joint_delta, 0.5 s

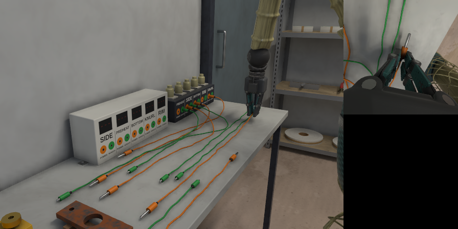R joints 153 6 -32 141 34 -14 42, 422 -440 48, 1 -3 -100, -96 27 -1, 12. Torso joints 541. Camera 423 799 433, 26 -91 -32, -96 -28 -1

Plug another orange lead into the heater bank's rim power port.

R533487483447382421389488
